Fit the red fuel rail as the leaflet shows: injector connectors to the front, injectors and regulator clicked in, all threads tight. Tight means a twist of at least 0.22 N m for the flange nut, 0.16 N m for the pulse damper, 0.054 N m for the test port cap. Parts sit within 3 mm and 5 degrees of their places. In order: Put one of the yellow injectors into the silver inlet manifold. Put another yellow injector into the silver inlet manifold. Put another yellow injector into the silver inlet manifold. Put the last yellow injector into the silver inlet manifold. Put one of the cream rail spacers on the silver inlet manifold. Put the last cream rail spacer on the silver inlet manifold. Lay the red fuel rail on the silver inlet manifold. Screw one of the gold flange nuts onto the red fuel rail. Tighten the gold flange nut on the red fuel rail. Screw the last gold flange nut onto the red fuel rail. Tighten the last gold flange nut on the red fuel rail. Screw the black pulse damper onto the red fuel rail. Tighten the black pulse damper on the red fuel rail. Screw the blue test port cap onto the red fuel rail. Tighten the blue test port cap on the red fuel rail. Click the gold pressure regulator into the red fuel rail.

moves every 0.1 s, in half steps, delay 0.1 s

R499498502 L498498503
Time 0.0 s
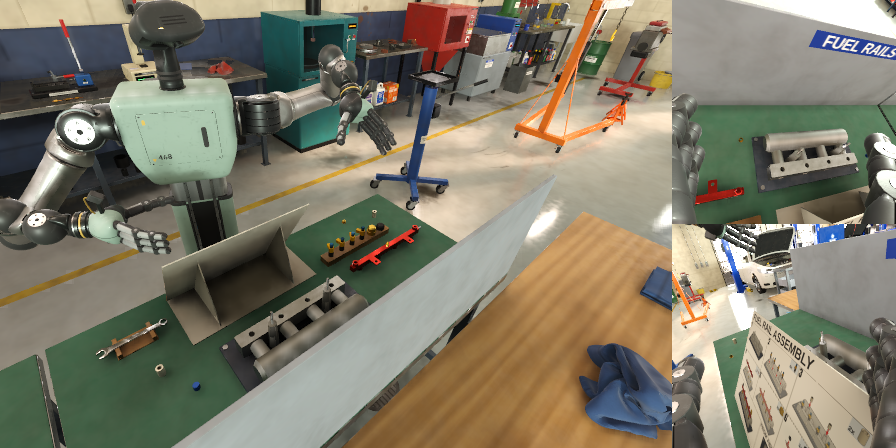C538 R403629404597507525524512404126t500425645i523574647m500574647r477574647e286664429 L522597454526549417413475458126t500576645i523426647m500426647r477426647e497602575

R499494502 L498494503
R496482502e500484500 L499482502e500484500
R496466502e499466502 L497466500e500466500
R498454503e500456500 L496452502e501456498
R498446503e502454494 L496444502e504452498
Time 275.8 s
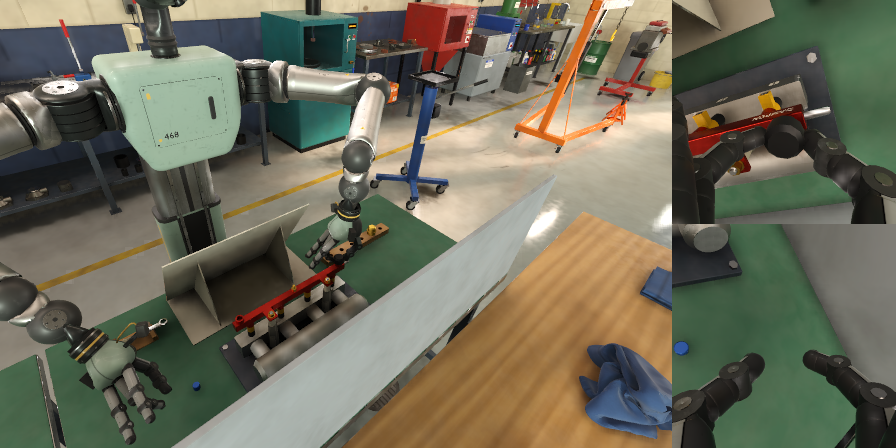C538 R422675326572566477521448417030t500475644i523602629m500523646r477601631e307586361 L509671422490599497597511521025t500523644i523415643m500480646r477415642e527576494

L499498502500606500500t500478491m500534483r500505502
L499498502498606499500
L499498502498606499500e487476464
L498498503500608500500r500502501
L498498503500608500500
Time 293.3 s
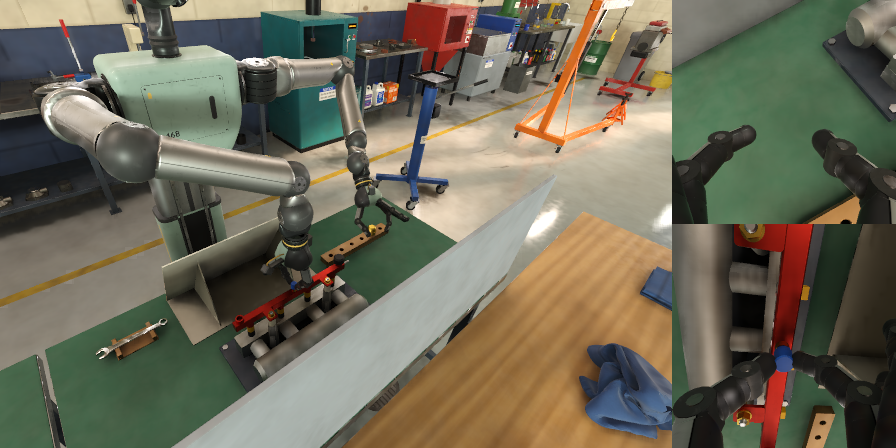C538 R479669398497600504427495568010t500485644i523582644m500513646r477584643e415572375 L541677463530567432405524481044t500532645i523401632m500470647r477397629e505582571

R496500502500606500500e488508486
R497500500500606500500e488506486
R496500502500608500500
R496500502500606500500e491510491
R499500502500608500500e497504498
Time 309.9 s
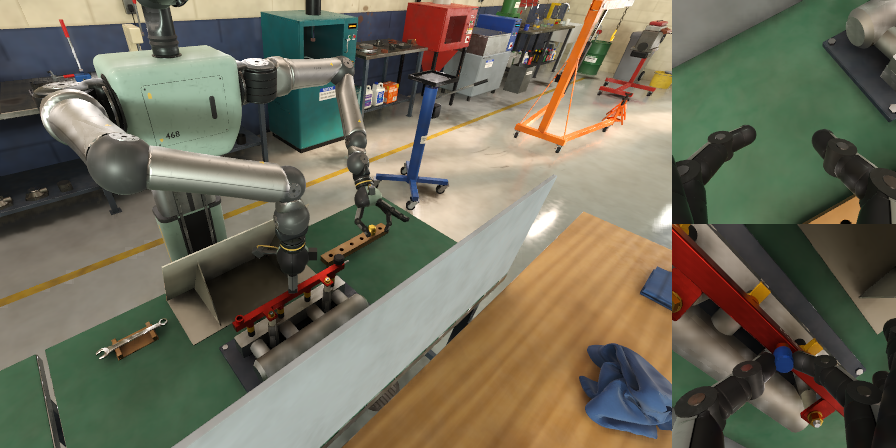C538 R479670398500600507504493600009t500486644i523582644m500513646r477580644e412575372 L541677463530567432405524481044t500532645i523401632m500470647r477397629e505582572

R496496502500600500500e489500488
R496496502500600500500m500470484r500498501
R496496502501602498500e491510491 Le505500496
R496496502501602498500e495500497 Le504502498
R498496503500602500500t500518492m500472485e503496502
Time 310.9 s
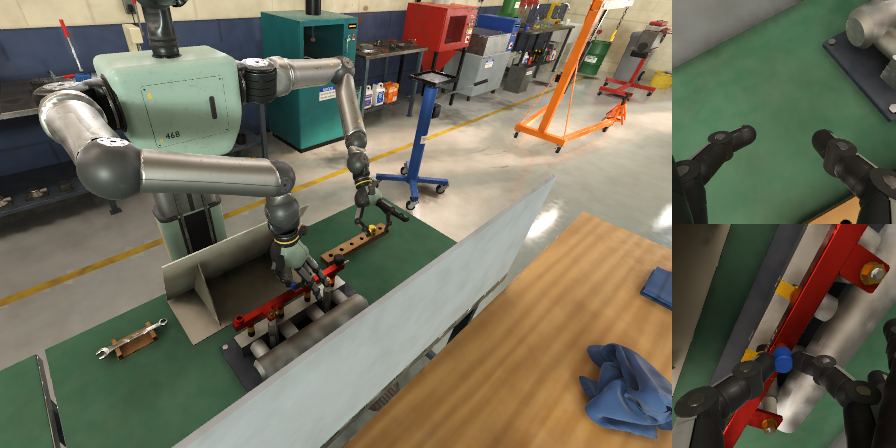C538 R479670398509599495592490463009t500485645i523582644m500512646r477577645e409576370 L541677463530567432405524481044t500532645i523401632m500470647r477397629e505582572

R499498502500520500500
R497496500500504500500m500475487
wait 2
Rt500513494m500481491
Rt500504498m500493497
R499498502t500499500m500501500
hold
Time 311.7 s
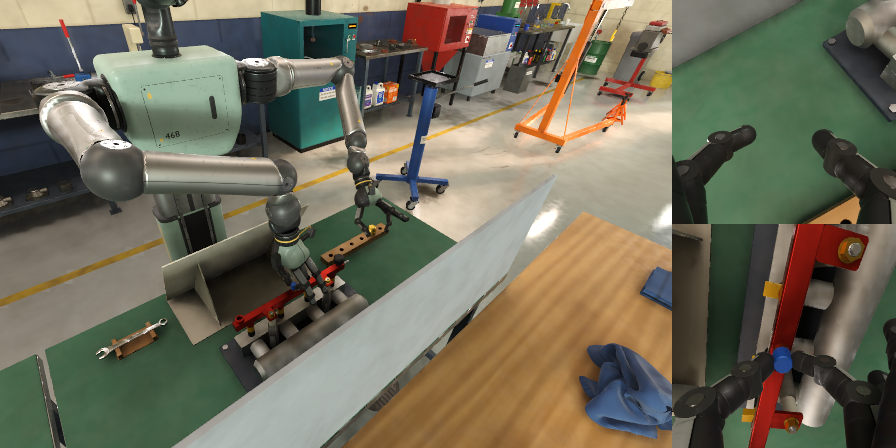C538 R479670398509599494584489447012t500483645i523582644m500513647r477577645e410577370 L541677463530567432405524481044t500532645i523401632m500470647r477397629e505582572

Rm500501500
Rt500500499
Rt500498500m500503500
Rt500496500m500504500
Rt500496500
Rt500498500i500503499r500503499
Ri500511493m500502500r500513493
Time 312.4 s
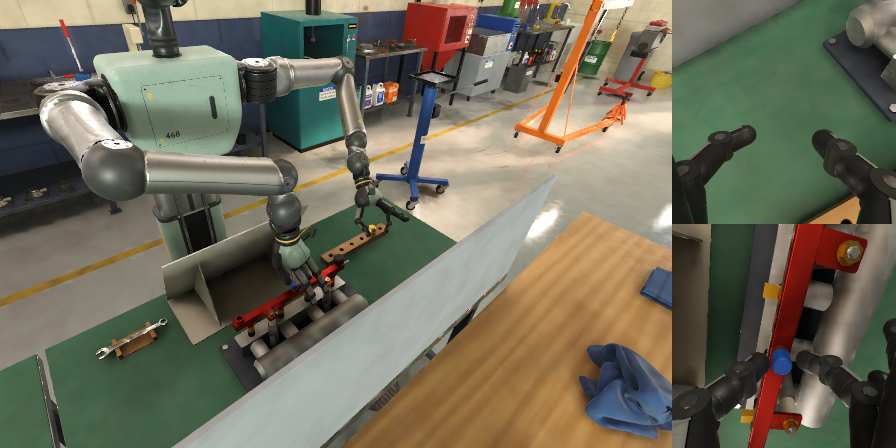C538 R480670398509599494585490448021t500479645i523582644m500518647r477578645e410577370 L541677463530567432405524481044t500532645i523401632m500470647r477397629e505582572

Ri500514490r500514492
R494498501r500514492
Ri500509493r500512492
R496500499500492500500r500510492
R497500500500456500500
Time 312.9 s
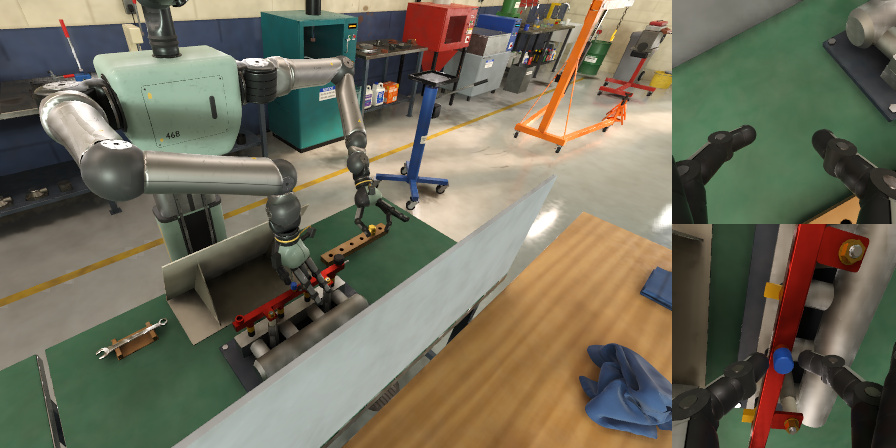C538 R479670398509599494585490448023t500479645i523593637m500519647r477598634e410577370 L541677463530567432405524481044t500532645i523401632m500470647r477397629e505582572

R497498500500418500500i500505496
R496498499500400500500r500502498e497474498
R497498498501396498500
R498498499501396498500i500504497r500505496
R498498499500394500500i500504497e509472511
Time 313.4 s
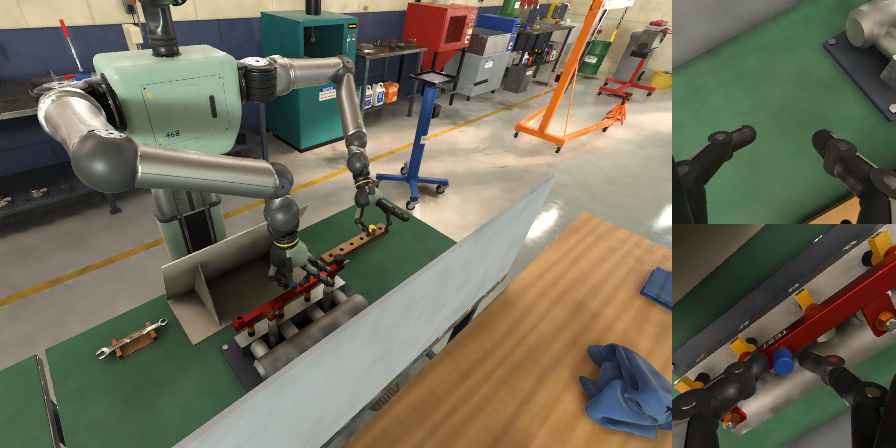C538 R479670398509600502596491526023t500479645i523596635m500519647r477597634e409572369 L541677463530567432405524481044t500532645i523401632m500470647r477397629e505582571

R497496500500394500500i500504497r500506494
R499496502500394500500i500504496r500503497
R500498500500396497500r500503497e520472524
R498498499501396498500
R497498500500396500500
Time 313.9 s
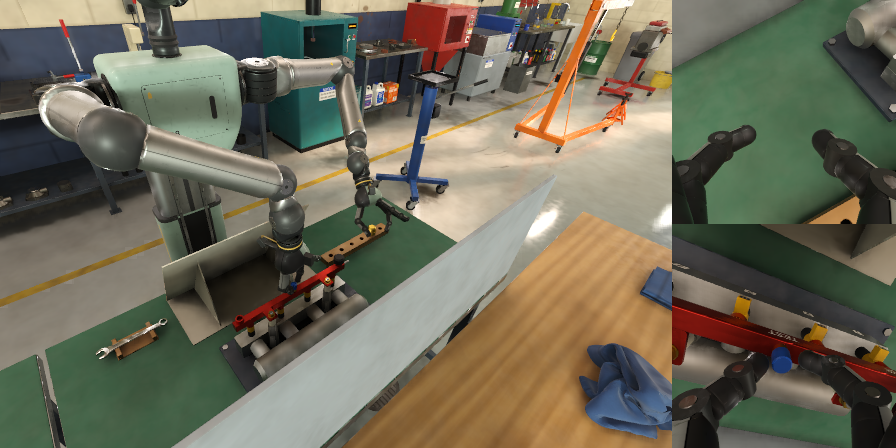C538 R479671398503600507530492595023t500479645i523602630m500519647r477600632e412564373 L541677463530567432405524481044t500532645i523401632m500470647r477397629e505582572

R497498500498396499500
R497498500500394500500
R497498500500394500500e524498529
R497500500500396500500e516508519
R496502499500396500500e516512516
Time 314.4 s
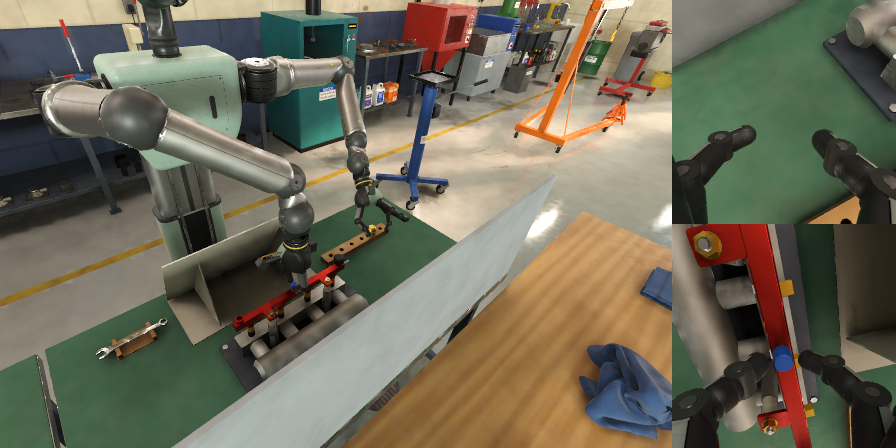C538 R479671398494600505436492577023t500479645i523602629m500519647r477600631e418559382 L541677463530567432405524481044t500532645i523401632m500470647r477397629e505582571

R497500500498398499500e514510515
R496500502500396500500e510514510
R496500502500394500500e510514510
R496500502500396500500e507502510
R496498502500398500500e506498509
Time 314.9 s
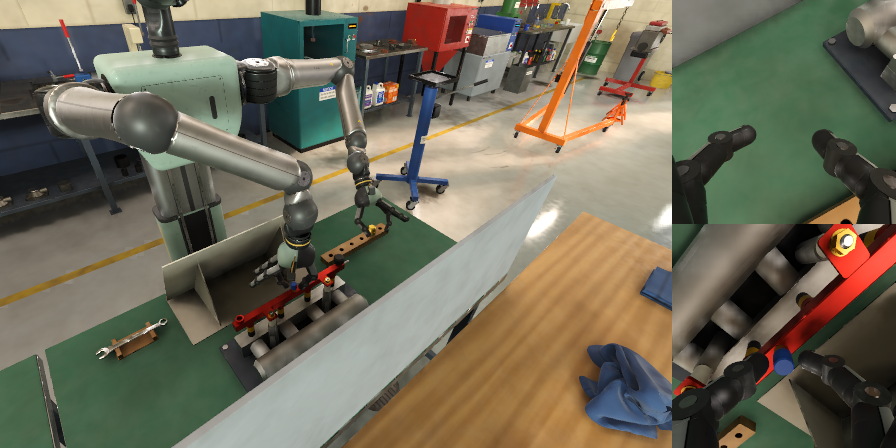C538 R479671398492600497401491489023t500479645i523602629m500519647r477600631e421562384 L541677463530567432405524481044t500532645i523401632m500470647r477397629e505582572

R494498501500396500500e502498504
R494498501500396500500e500494503
R497498500500402500500e496500495
R497498500501438498500
R496500499
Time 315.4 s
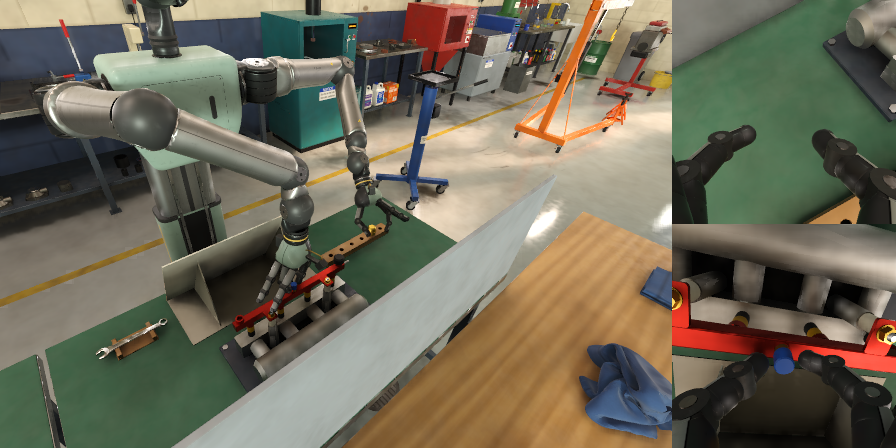C538 R479671398496599491450490414023t500479645i523602629m500519647r477600631e420560384 L541677463530567432405524481044t500532645i523401632m500470647r477397629e505582572

R496500499498498499500
hold
R497498500
Rt500502500m500498500r500502498
R497494500502500501500t500505500m500495500
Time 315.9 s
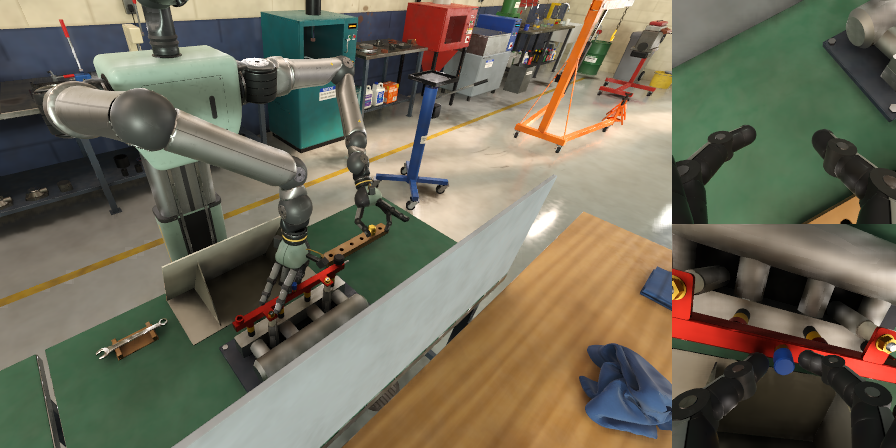C538 R479671398497599490453490412023t500479645i523602629m500519647r477600631e420560384 L541677463530567432405524481044t500532645i523401632m500470647r477397629e505582571

R499492502m500495500
Rt500505500m500495500
Rt500505500m500495500
Rt500501500m500498499
Rt500508497i500497502m500485494r500502499
Rt500515493i500495504m500474487r500498501
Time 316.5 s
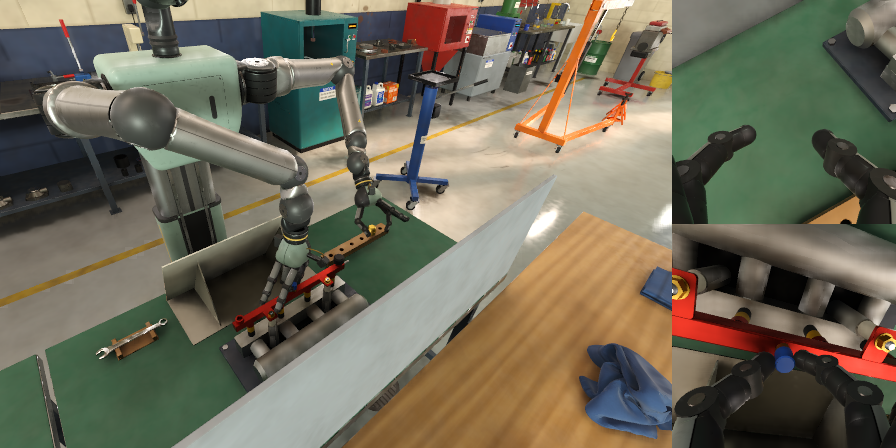C538 R479670398496600491453490412013t500484645i523602629m500515647r477599632e420560384 L541677463530567432405524481044t500532645i523401632m500470647r477397629e505582571

R497498500500508500500t500518491i500494505m500470484r500495504
R497498500500542500500i500494505m500472485r500494505
R497498500500578500500i500494505r500494505
R498498499500594500500i500493505r500493505
R497496500500596500500t500516493i500493504
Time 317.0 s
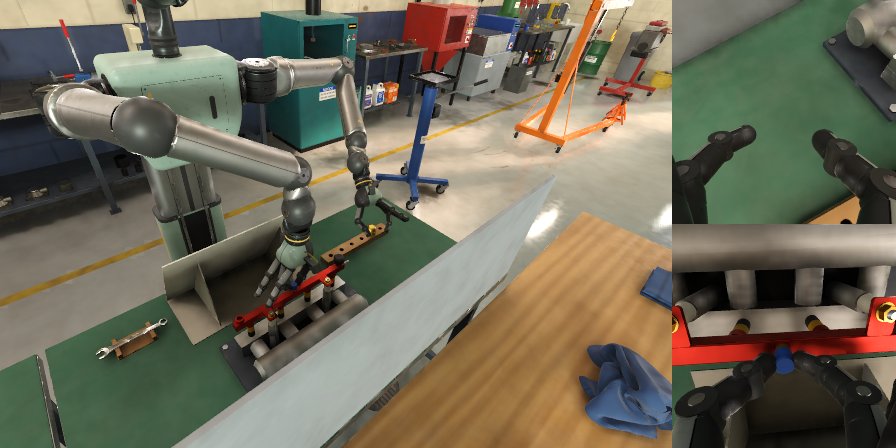C538 R479671398493600493422491438009t500486644i523594636m500513647r477593637e420563383 L541677463530567432405524481044t500532645i523401632m500470647r477397629e505582572

R497496500500596500500i500493504
R497498500500598500500i500493504r500497502e495524489
R497496500498596499500i500494503m500473486r500496502e494510491
R497496500498598499500i500494503
R497496500500598500500i500495503r500497501e493510490
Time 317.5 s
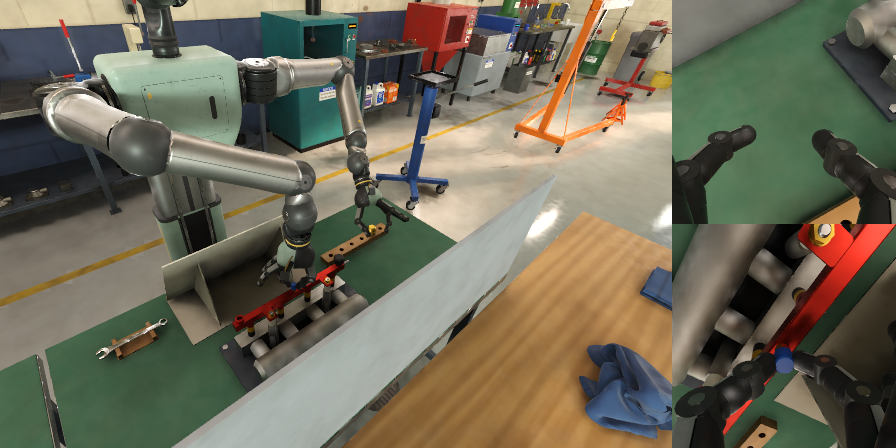C538 R479670398492600500403492524009t500486644i523583642m500513647r477586641e418570380 L541677463530567432405524481044t500532645i523401632m500470647r477397629e505582572

R497496500500598500500i500496502r500496502
R497496500500596500500i500497502r500495502e487512484
R497496500501598498500e484504484
R497496500501598498500r500496502
R497496500500600500500e484516484
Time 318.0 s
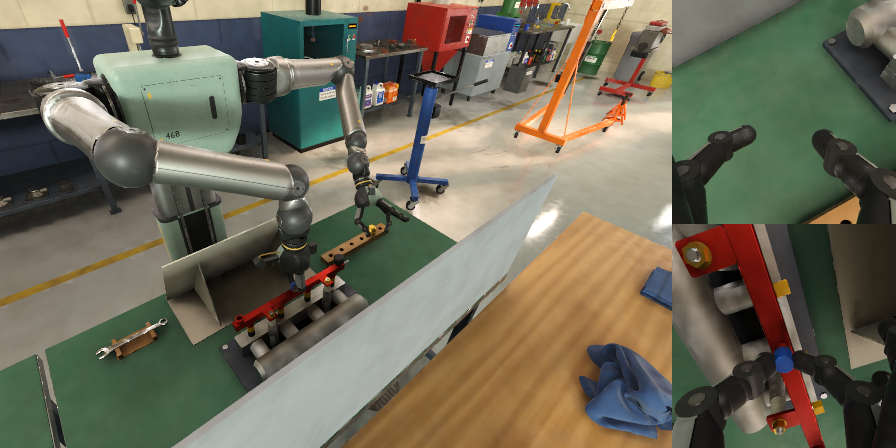C538 R479670398498600506462493592009t500486644i523578645m500513647r477580644e414573375 L541677463530567432405524481044t500532645i523401632m500470647r477397629e505582571

R497496500500598500500e486508485
R497496500500598500500
R497496500500598500500m500474487r500499500e489506488
R497496500501594498500e491498491 Le508496496
R497496500501574498500
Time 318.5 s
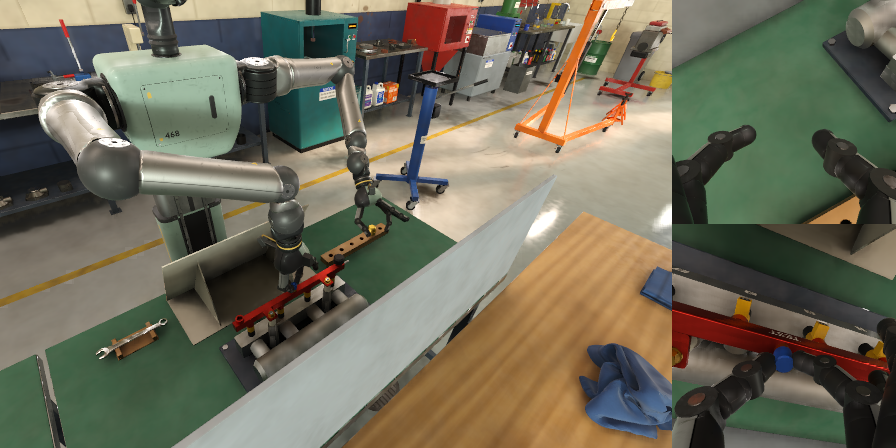C538 R479670398505600506551493586009t500485644i523578645m500513647r477578645e409576370 L541676463530567432405524481044t500532645i523401632m500470647r477397629e505582571

R497496500500552500500
R499498502500542500500
R499498502500542500500t500516493m500476487e503498502
R497498500500540500500m500476488e505484503
R499498502500540500500t500515493m500477488
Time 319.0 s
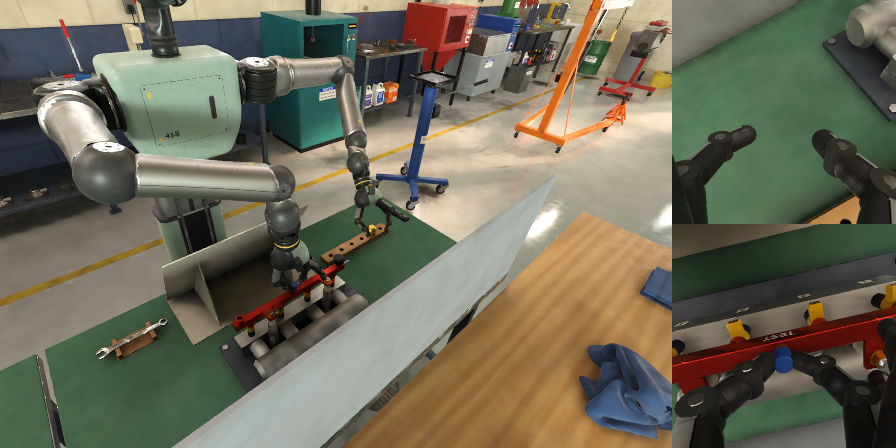C538 R479670398508600503585491552009t500485645i523578645m500512647r477577645e408577369 L541677463530567432405524481044t500532645i523401632m500470647r477397629e505581571

R499498502500540500500
R497498500500542500500
R497498500500540500500e503500502 Le502502497
R497498500500540500500t500518492m500476487e507486505
R497496500500542500500
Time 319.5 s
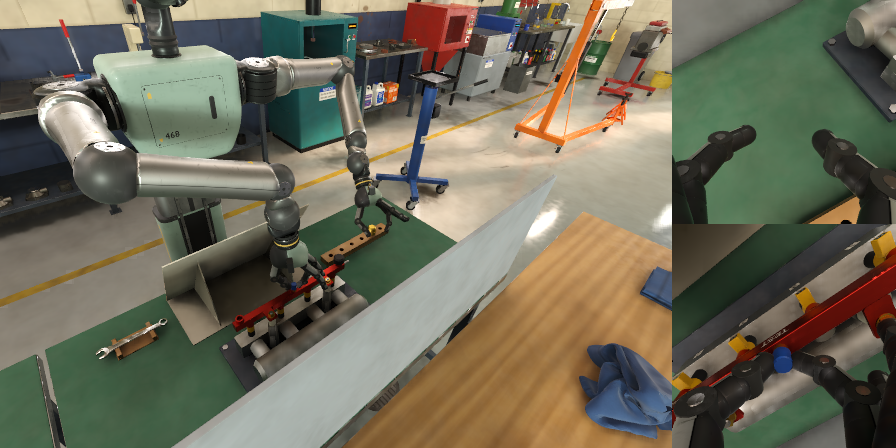C538 R479670398509600500598491516010t500485645i523578645m500512646r477577645e408577369 L541677463530567432405524481044t500532645i523401632m500470647r477397629e505582571

R499496502500542500500
R499498502500542500500e508504503
R497498500501540498500
R497498500498540499500
R497498500500538500500
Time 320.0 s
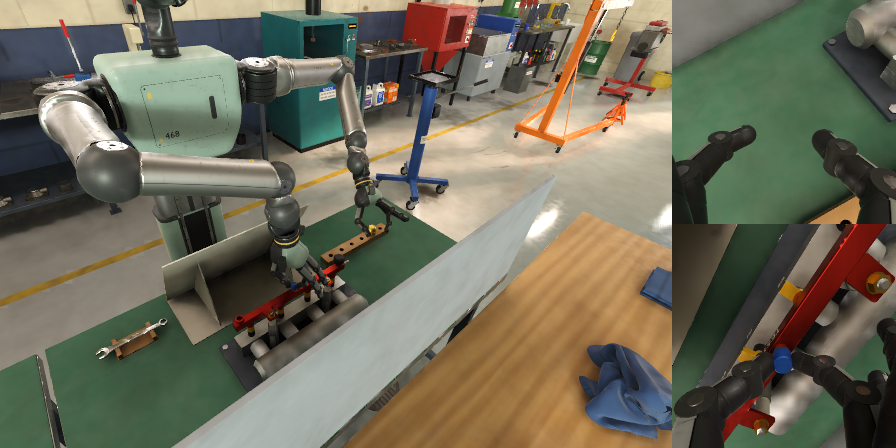C538 R479670398509600497597490477009t500485645i523578645m500512646r477577645e409577369 L541677463530567432405524481044t500532645i523401632m500470647r477397629e505582571

R498498503500524500500
hold
R499498502500502500500
hold
Rm500475487
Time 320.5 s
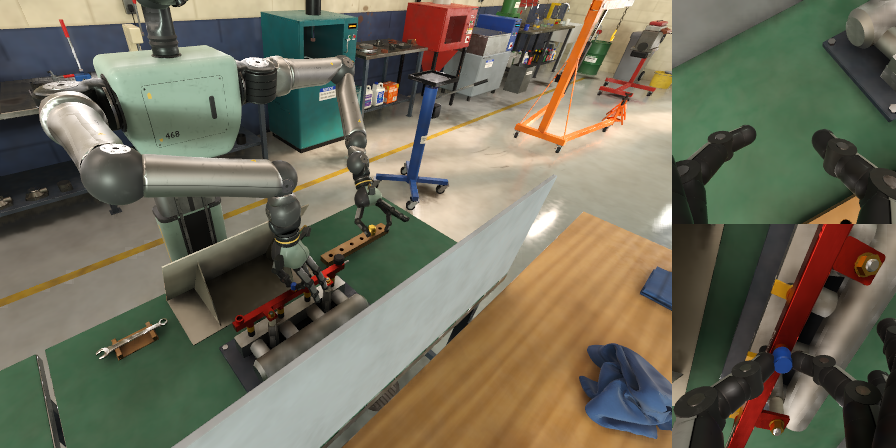C538 R479670398509600495592490463009t500485645i523578645m500512646r477577645e409578370 L541677463530567432405524481044t500532645i523401632m500470647r477397629e505582571

Rt500514494m500481491
Rt500505498m500493497
Rt500499500m500501500
hold
R497498500
Rt500500499m500501500
Rt500498500m500503500
Rt500493500i500508496m500508500r500508496
Rt500491500i500514492m500508500r500514492
Rt500494500i500514492r500514492
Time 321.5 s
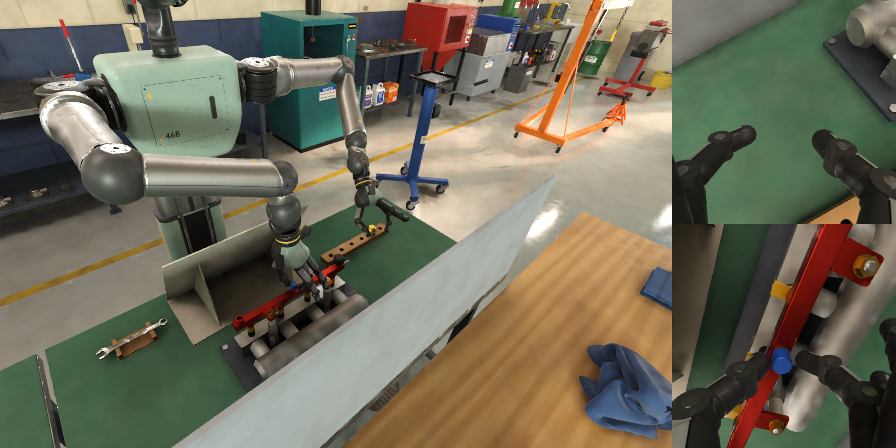C538 R480670398509600495592490463022t500479645i523582643m500518647r477581643e409578370 L541677463530567432405524481044t500532645i523401632m500470647r477397629e505582571

Rt500499500i500513491r500513492
Ri500511491r500510494
Ri500509493r500508494
Rr500506495
hold
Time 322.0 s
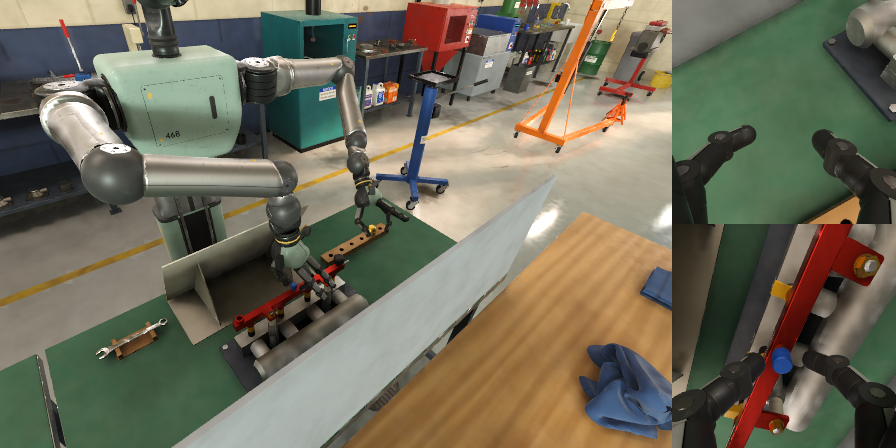C538 R479670398509600495592490463029t500476645i523601630m500523647r477599632e409578370 L541677463530567432405524481044t500532645i523401632m500470647r477397629e505582571

hold
R497480500e503474502 L498496516500502503500t500501500m500499500
R497460500500500497500e500448503 L499496536498504506500
R494436498499500494500e491430499 L500500559498510510500
R487422494497500493500e480430493 L500506576498514516500
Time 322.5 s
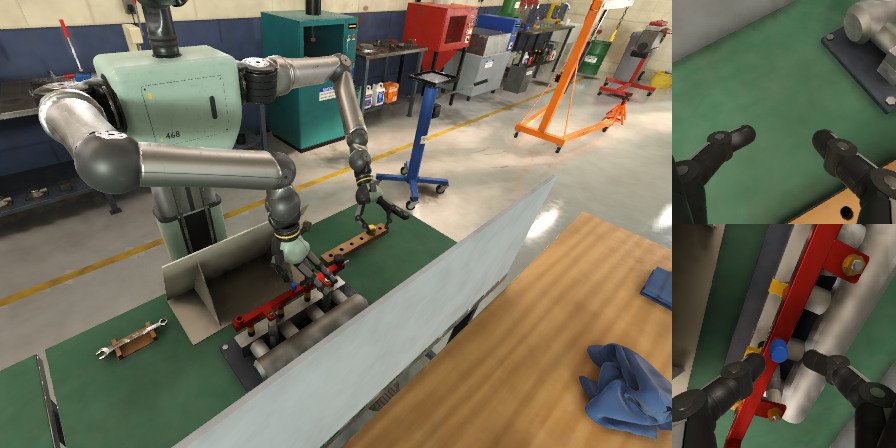C538 R479665398510599495592489463029t500476645i523602630m500523647r477602630e409573370 L541677468526567431404520483045t500532645i523401632m500469647r477397629e503581574

R482408485497500490500e461440480 L501514589497518518500
R474406474496500488500e446446472 L503526593496518519500
R464410460496500485500e431450466 L503538583497516518500
R457418453495500482500e416458463 L501542564495514514500
R449428444494500481500 L500540544496508509500
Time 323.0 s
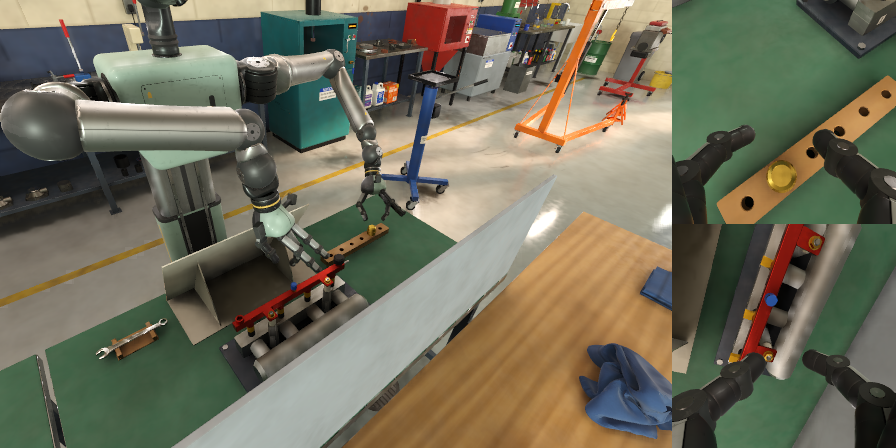C538 R473640391522597491590476464029t500476645i523602630m500523647r477602630e396556364 L542684491504567426400504498046t500533645i523401632m500469647r477397629e496579580

R443436438494500481500 L499530529499504504500
R436446431495500479500 L497516515
R435456429493500478500
R431464424493500478500e373508479
R431470424492500480500e371522485
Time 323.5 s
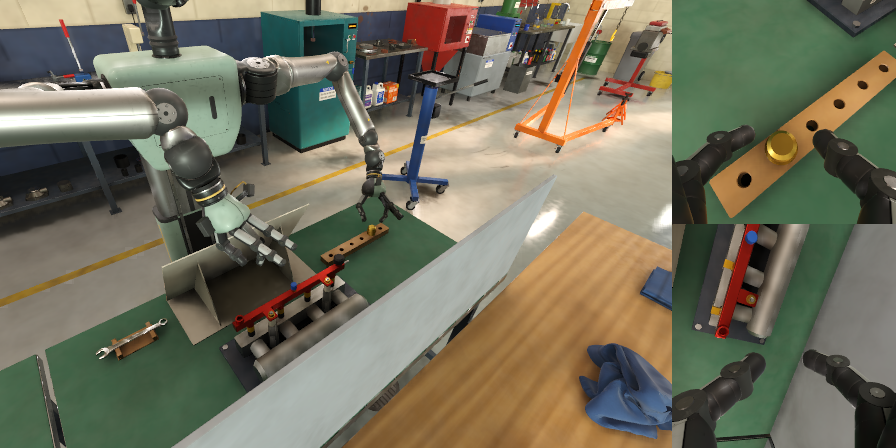C538 R458625372541590485583456466029t500476645i523602630m500523647r477602630e365552353 L542690496499567425400501501046t500533645i523401632m500469647r477397629e499580577

R432478423492500480500e371542492
R432484420493500478500
R432488420495500479500
R431494422494500481500
R429498420492500480500
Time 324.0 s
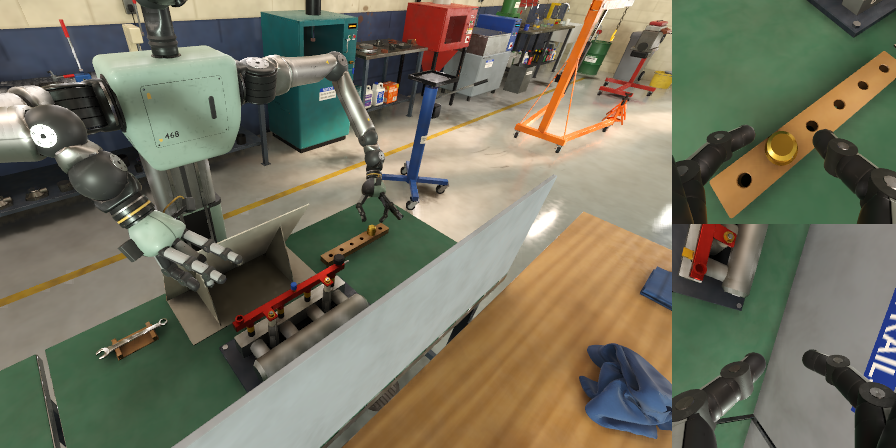C538 R440620350557579480573439470029t500476645i523602630m500523647r477602630e328563353 L542689496500567426400501501046t500533645i523401632m500469647r477397629e500580577

R431502422494500481500
R436506428495500482500
R445508436494500484500
R455508449496502488500
R468506465499500492500
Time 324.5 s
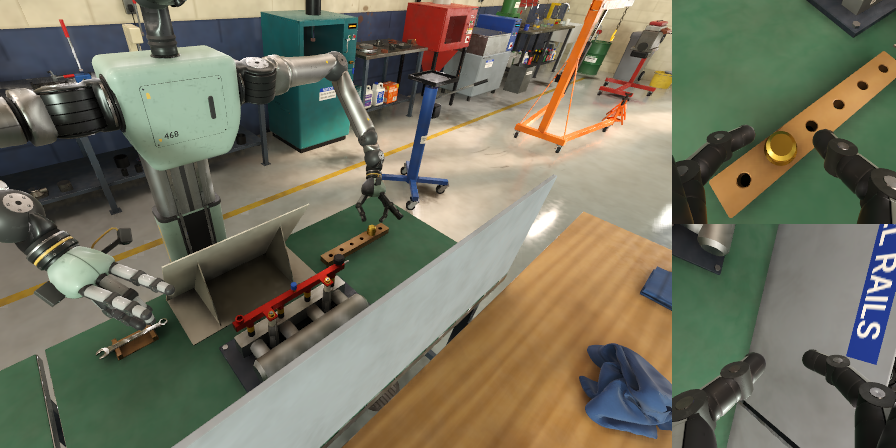C538 R424621330569568477563427473029t500476645i523602630m500523647r477602630e302574364 L542689496500567426400501501046t500533645i523401632m500469647r477397629e500580577

R483504483498500496500
hold
hold
hold
R499498502
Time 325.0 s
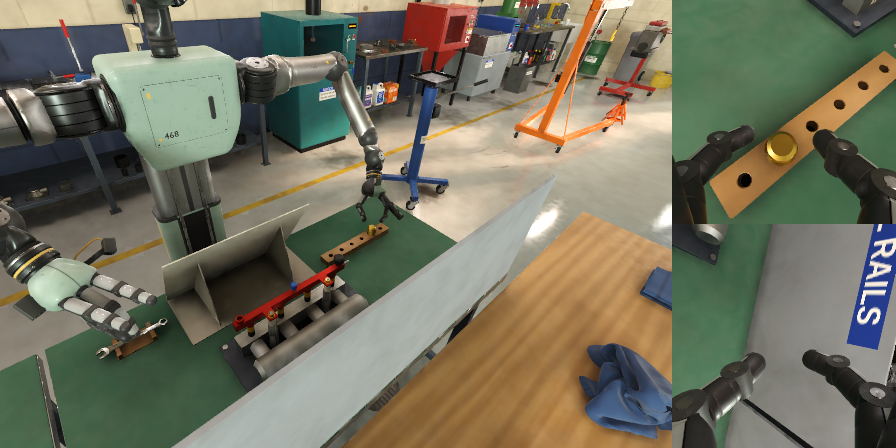C538 R421622327571566476561425474029t500476645i523602630m500523647r477602630e297576367 L542690496500567426400501501046t500533645i523401632m500469647r477397629e500580577

hold
L499506502
L500520500
L498530499
L498530499e532506471
L500526500
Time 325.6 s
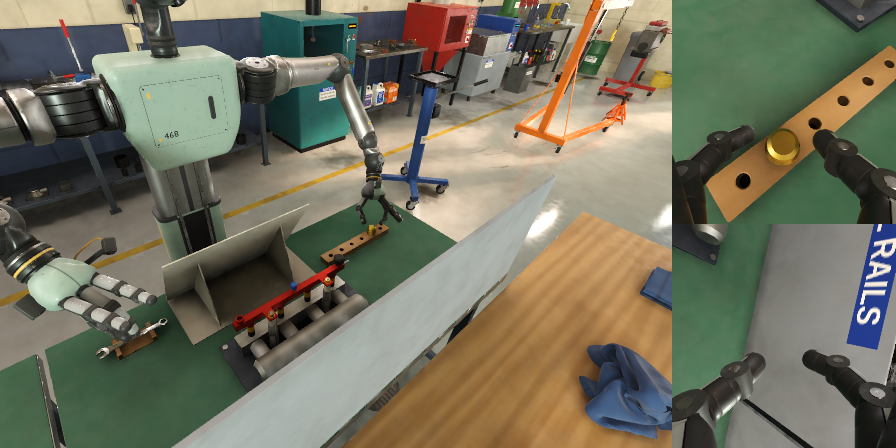C538 R421622327571566476561425474029t500476645i523602630m500523647r477602630e298576367 L542693496499567426400501501046t500533645i523401632m500469647r477397629e503581574

L497524500
L497516500
L496512502
hold
L499502502
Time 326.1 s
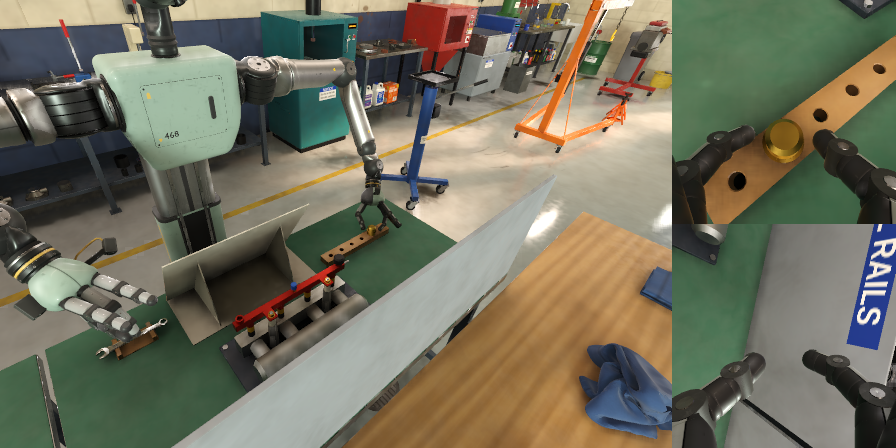C538 R421622327571566476561425474029t500476645i523602630m500523647r477602630e298576367 L542700496499567426400501501046t500533645i523401632m500469647r477397629e507583569

hold
hold
hold
L498496499t500496500i500496497m500504500
Lt500493500m500507500
Lt500490500m500510500
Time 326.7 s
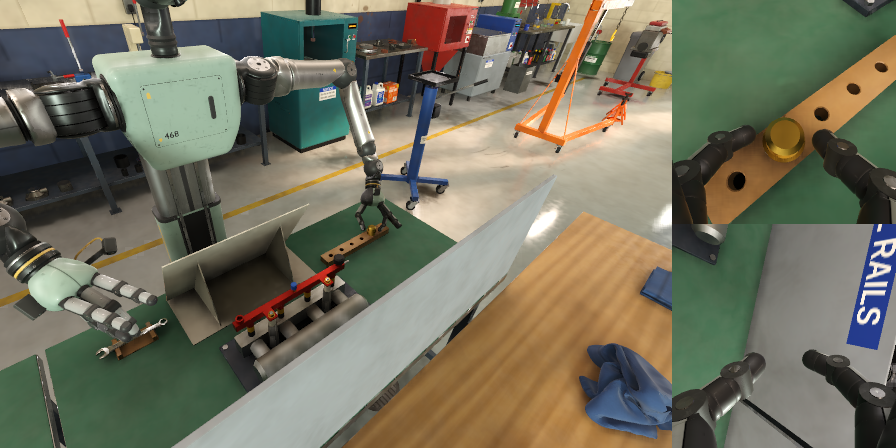C538 R421622327571566476561425474029t500476645i523602630m500523647r477602630e298576367 L542700496500567426400501501043t500531645i523400631m500471647r477397629e508583568

Lt500494500m500504500
Lt500492498i500501501m500511497r500502502
Lt500499500i500500499m500502500r500501500
Lt500499500m500501500
Lt500489497i500502502m500515495r500501501
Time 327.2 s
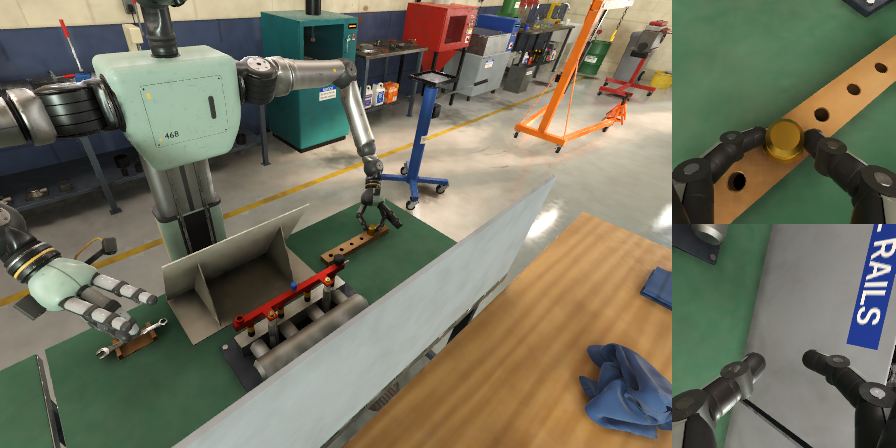C538 R421622327571566476561425474029t500476645i523602630m500523647r477602630e298576367 L542700496500567426400501501028t500524645i523399630m500479646r477399631e508583569

Lt500479492i500503503m500530487r500502502
Lt500474489i500506505m500536481r500504503
Lt500476489i500506505m500534482r500507505
Lt500477490i500506505m500533483r500507505
Lt500479491i500507505m500531485r500507504
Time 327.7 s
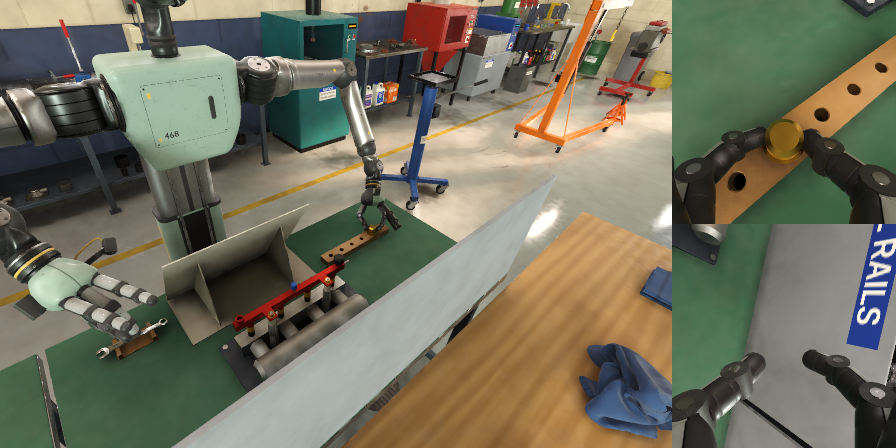C538 R421622327571566476561425474029t500476645i523602630m500523647r477602630e298576367 L542700496500567426400501501023t500521644i523404635m500481646r477407637e508583568

Li500507505r500507504
L497496500t500480492i500506504m500530486r500507504
L497480500i500506504r500507504
L500460497m500529486r500507504
L500442486500502500500m500529487e480476525
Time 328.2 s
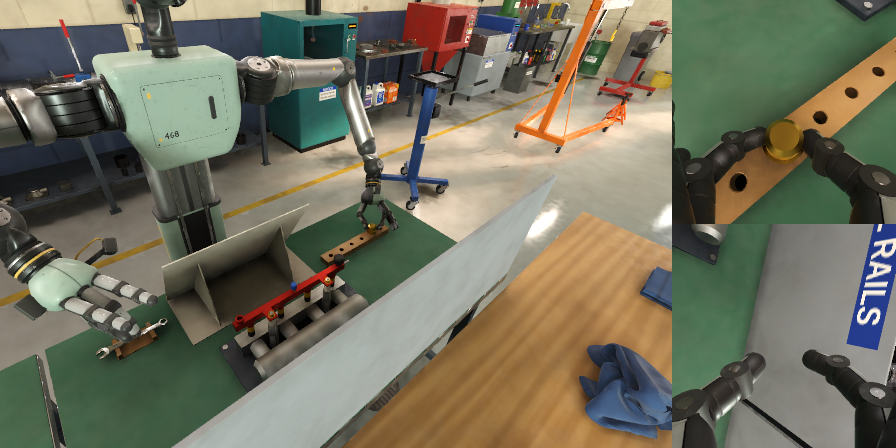C538 R421622327571566476561425474029t500476645i523602630m500523647r477602630e298576367 L543697496500567426400501501023t500521644i523413641m500480646r477417643e507583570

Re501498498 L499426470500506500500e479472522
L492420453500506500500
L482420438502506501500
L472426429502508501500
L461434423500508500500t500481493r500501500
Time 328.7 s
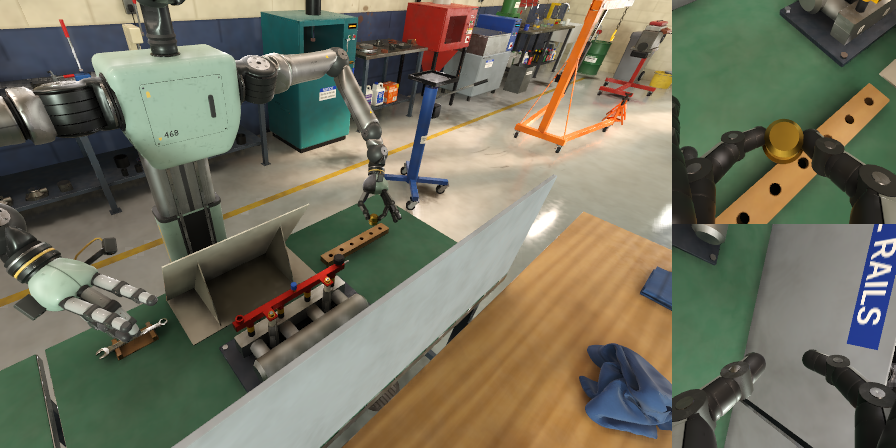C538 R421622327571566476561425473029t500476645i523602630m500523647r477602630e298575367 L540677484496567426400501506023t500521644i523415642m500480646r477420645e501576576

L456446420500508500500
L453452418500508500500
L450458415500508500500
L447462416500508500500
L444468416502506501500
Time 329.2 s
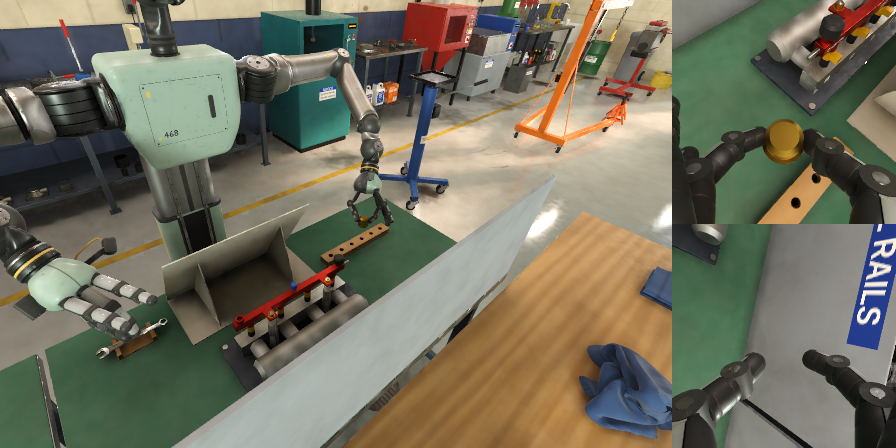C538 R421622327571566476561425474029t500476645i523602630m500523647r477602630e298575367 L528664461491568427401501513023t500521644i523415642m500480646r477422645e503577574

L441470414500506500500t500482493m500528488r500501500
L440474416500508500500
L440478416500508500500
L438480417500506500500
L437482416500506500500
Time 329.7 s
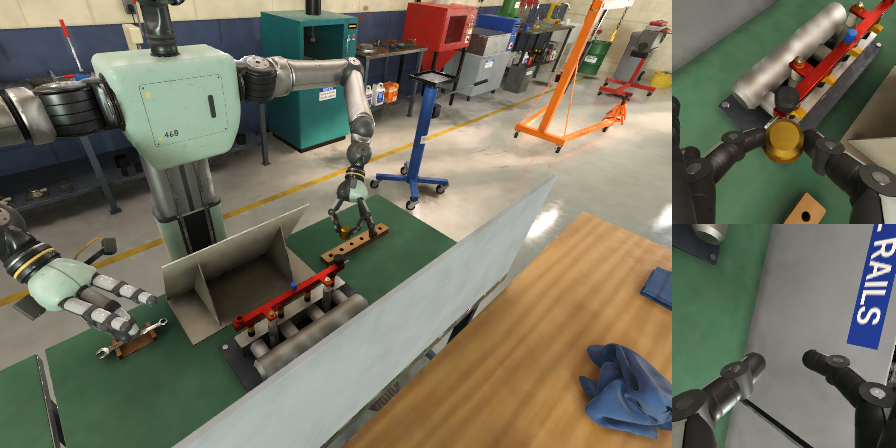C538 R421622327571566476561425474029t500476645i523602630m500523647r477602630e298575367 L512658437486568428402500519023t500521644i523415642m500480646r477423645e513581561

L437484419500508500500
L436486418500508500500
L436490418500506500500e536518403
L434492419500506500500e531514397
L435492422498508499500e520530402
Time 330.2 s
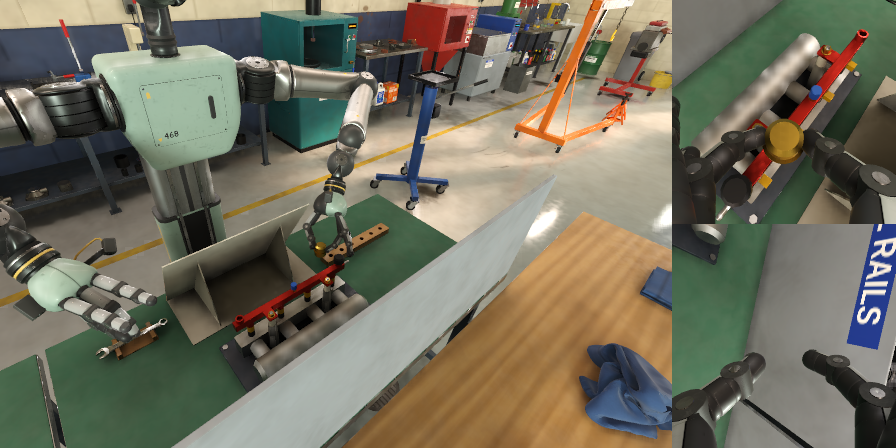C538 R421622327571566476561425474029t500476645i523602630m500523647r477602630e298576367 L494655414481568430403500526023t500521644i523415642m500480646r477423645e524587539

L435494422498508499500e507566407
L433500426500506500500e494588408
L433500426499506502500e485582404
L431502424499506502500e481562399
L428506425498508499500
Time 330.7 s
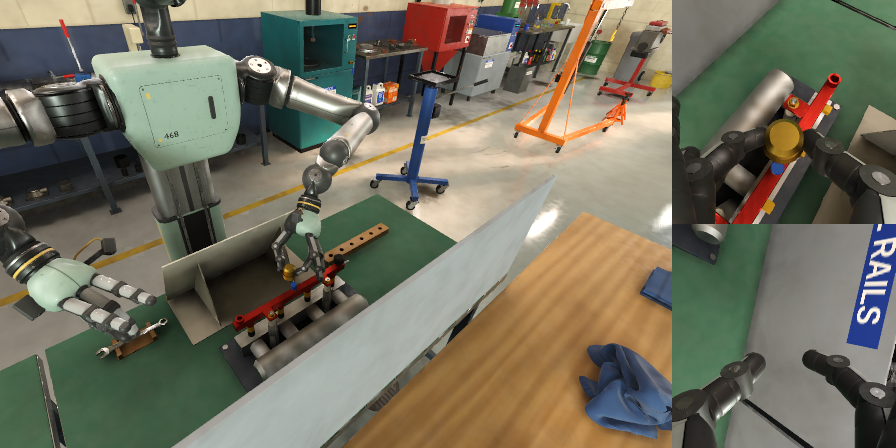C538 R421622327571566476561425473029t500476645i523602630m500523647r477602630e297576367 L476655392476568431405499532023t500521644i523415642m500480646r477423645e525603513

L426508428498508499500
L425514433499508502500
L427520444499508502500
L432526457498508499500
L449528481498506499500e478518462
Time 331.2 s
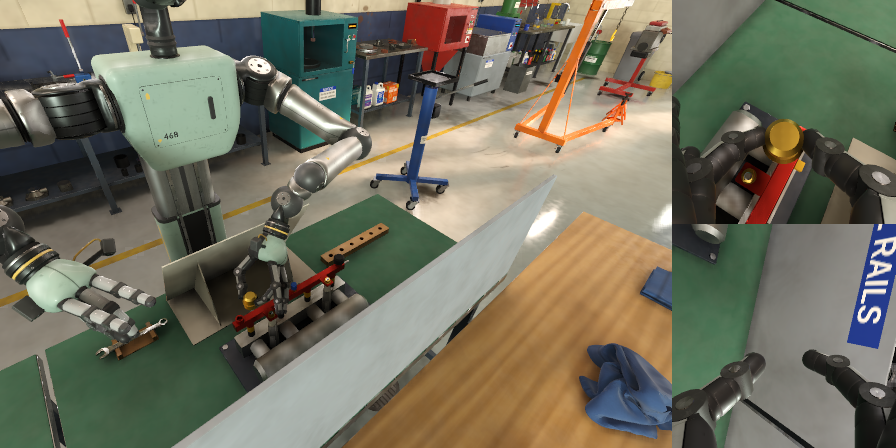C538 R421622326571566476561425473029t500476645i523602630m500523647r477602630e297576367 L456659373470568433408499540023t500521644i523415642m500480646r477423645e518613487

L466526500497504500500
L484514506497502500500
hold
hold
hold
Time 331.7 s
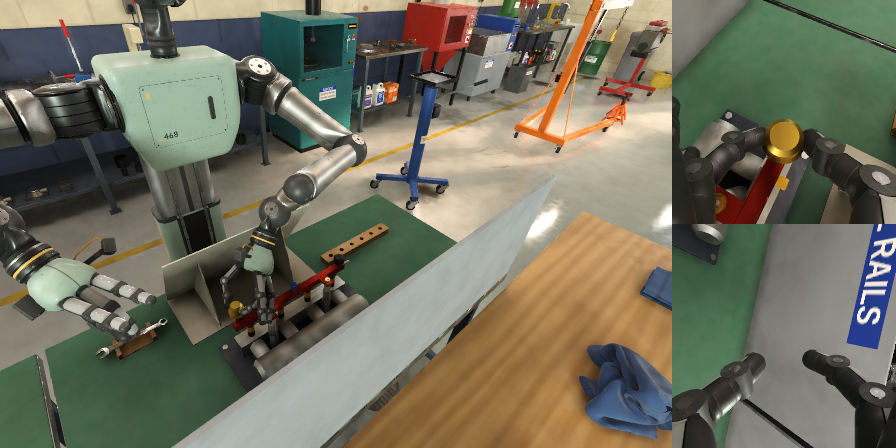C538 R421622327571566476561425474029t500476645i523602630m500523647r477602630e297576367 L449664371468567433409500542023t500521644i523415642m500480646r477423645e514617483

hold
hold
L501498506
L504498508
hold
hold
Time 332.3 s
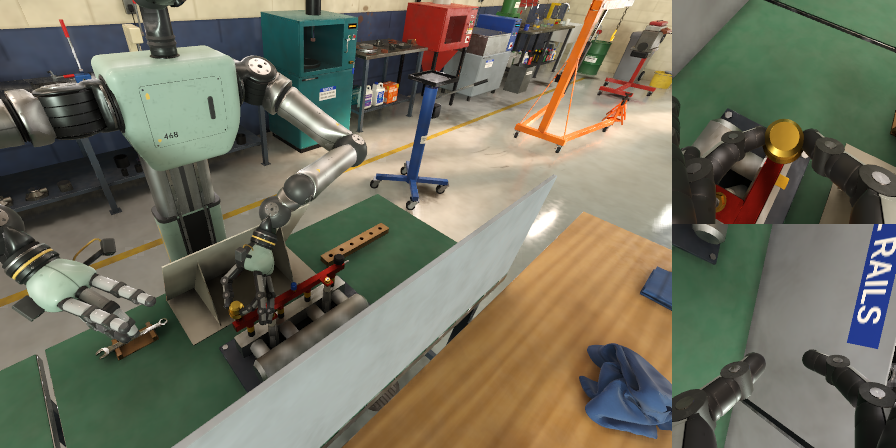C538 R421622327571566476561425473029t500476645i523602630m500523647r477602630e297576367 L449664372468567433409499542023t500521644i523415643m500480646r477423645e514617483

hold
L499504504498500499500
L501508506497500498500
L501510506497500498500
L500508503
